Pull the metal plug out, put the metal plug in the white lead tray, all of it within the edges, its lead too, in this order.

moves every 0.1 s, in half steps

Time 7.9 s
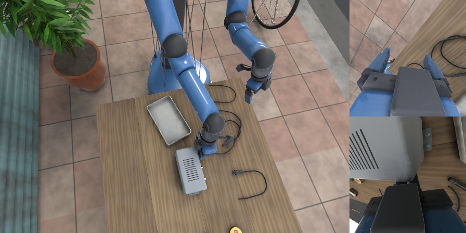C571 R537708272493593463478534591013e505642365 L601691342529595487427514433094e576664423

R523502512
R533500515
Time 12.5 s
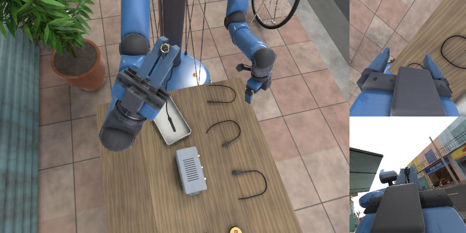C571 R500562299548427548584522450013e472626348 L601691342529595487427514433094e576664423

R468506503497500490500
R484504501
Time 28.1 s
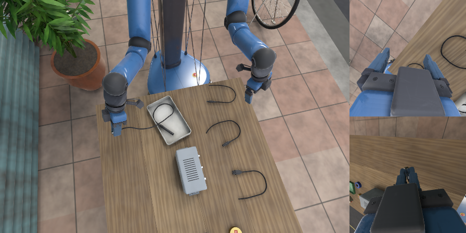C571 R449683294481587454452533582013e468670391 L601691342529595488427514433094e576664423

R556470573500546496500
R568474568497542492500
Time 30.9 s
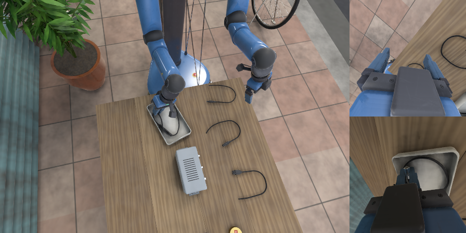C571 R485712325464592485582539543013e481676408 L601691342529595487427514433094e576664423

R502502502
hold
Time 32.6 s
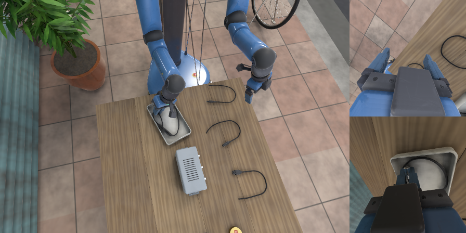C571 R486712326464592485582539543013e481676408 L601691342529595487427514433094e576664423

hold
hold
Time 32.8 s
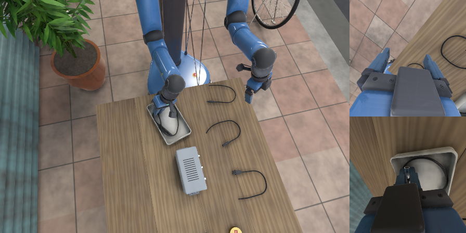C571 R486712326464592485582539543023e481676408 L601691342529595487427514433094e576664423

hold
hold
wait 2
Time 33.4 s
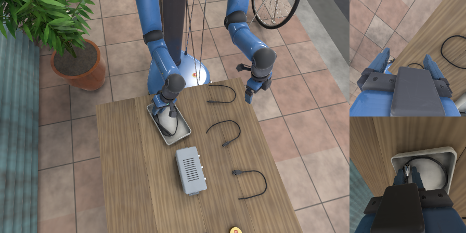C571 R486711326464592484582539542024e481676408 L601691342529595487427514433094e576664423

R498468500492498499500
R500454500488494499500
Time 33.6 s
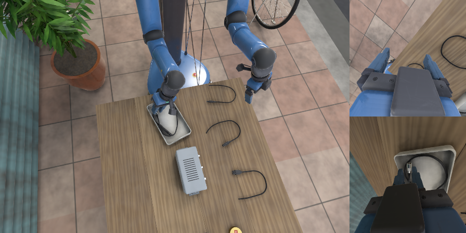C571 R485706326465592480582540542024e480677409 L601691342529595487427514433094e576664423

R500434500480492500500
R500416498474490500500
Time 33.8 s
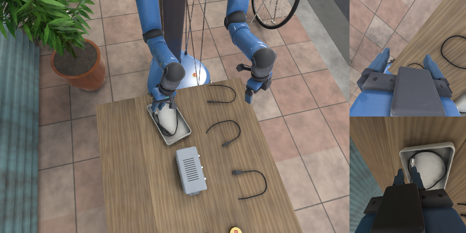C571 R486698325466590471580544541024e480677411 L601691342529595488427514433094e576664423

R500412498474490500500
R500420500476492502500
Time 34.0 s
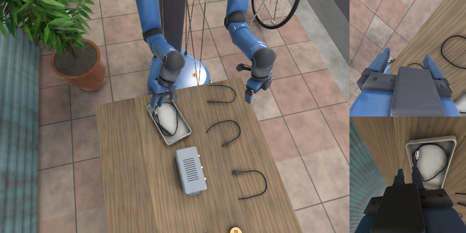C571 R486689325467586461579548539024e480678413 L601691342529595487427514433094e576664423

R500440498482494502500
R500462498488496501500
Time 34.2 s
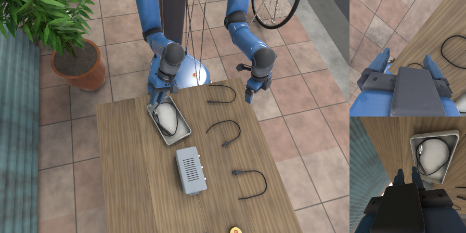C571 R486683325468583455578550538024e479678413 L601691342529595487427514433094e576664423

R500482500
R500494500
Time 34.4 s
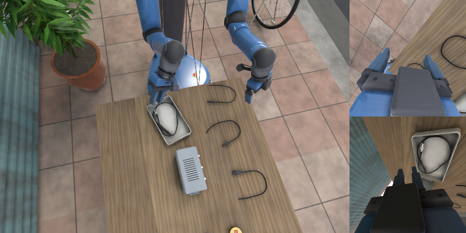C571 R486682325468583454577551538024e480678414 L601691342529595487427514433094e576664423

hold
hold
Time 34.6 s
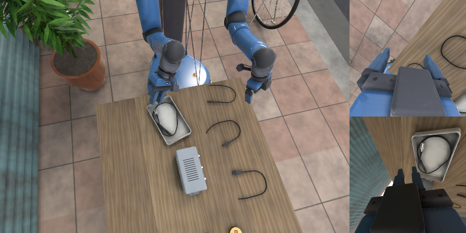C571 R486682325468583454577551538024e480678413 L601691342529595487427514433094e576664423

hold
hold
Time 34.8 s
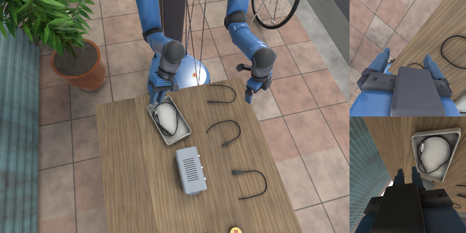C571 R486682325468583454577551538024e480678413 L601691342529595487427514433094e576664423

hold
hold
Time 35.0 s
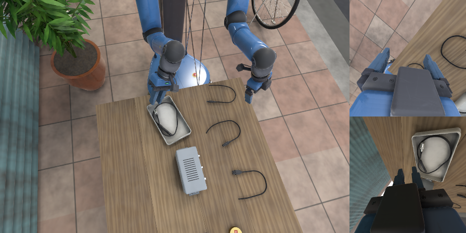C571 R486682325468583454577551538024e480678413 L601691342529595487427514433094e576664423

hold
hold
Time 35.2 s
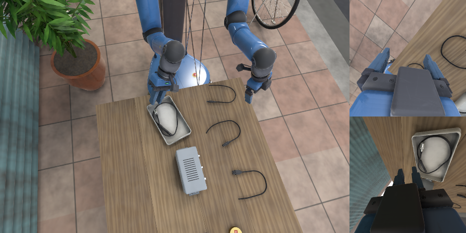C571 R486682325468583454577551538024e480678413 L601691342529595487427514433094e576664423

done
